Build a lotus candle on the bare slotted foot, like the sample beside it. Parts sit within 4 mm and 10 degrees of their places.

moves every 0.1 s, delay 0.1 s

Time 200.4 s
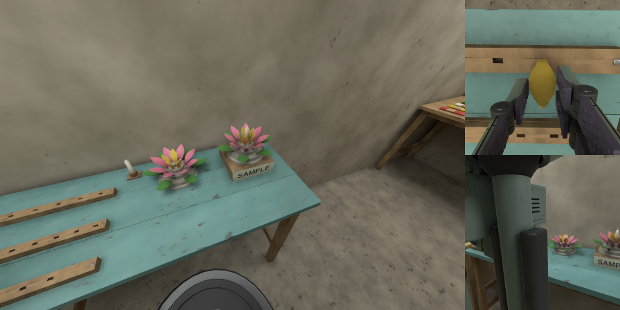C541 R330610257500600500407500464027e412561220

R508457508500503500500
R516456516500505500500
R527459527500508500500
R537468537500512500500
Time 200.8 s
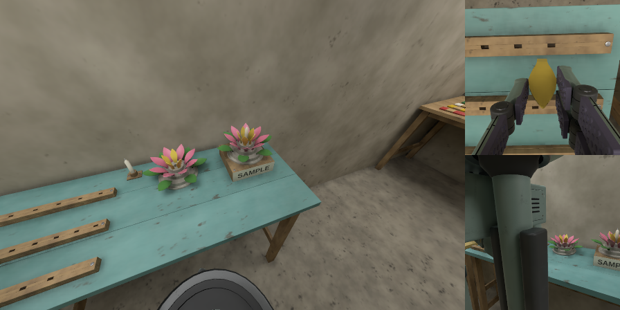C541 R335592261500600501405500469027e413553223

R543479542500514500500
R546489546500514500500e504494494
R547495547501514499500
R547500547501515499500
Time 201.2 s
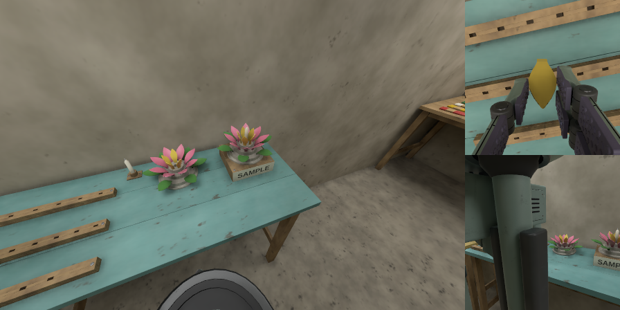C541 R352584279499600500401499488027e417547220

R548501548501515499500
R548501549501515499500
R547500548501515499500
R546501546501515499500
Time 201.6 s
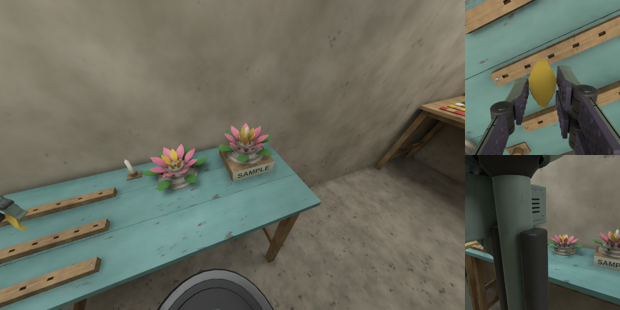C541 R371584299499600501400499509027e416546222

R548501547501515499500
R548500548501515499500
R548500548501514499500
R547500547501514499500
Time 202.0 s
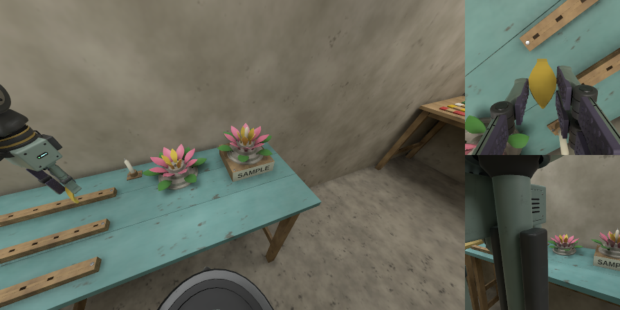C541 R391584318500600502405500530027e415544231

R547500547500515499500e497500538
R546500546500515499500e498501541
R547500547501515499500e500502543
R547500547501514500500
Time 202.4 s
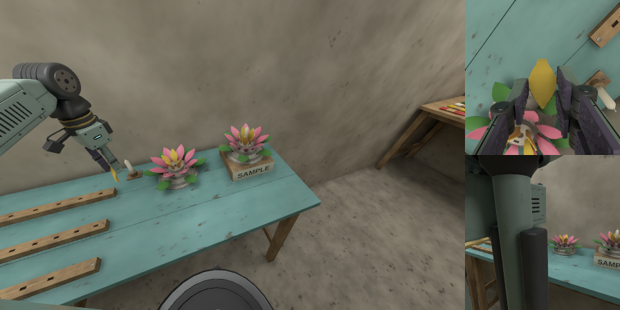C541 R410585337502600501413501549027e414544246

R547500546501514500500
R546500546501514499500
R547500547501515499500
R545503545501514500500
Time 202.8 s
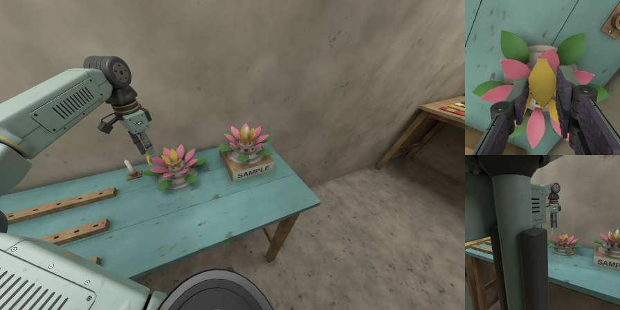C541 R429584357503600502425501566027e417543265

R542508541501513500500
R532516532501510499500
R522525522501507499500
R511528512501504500500
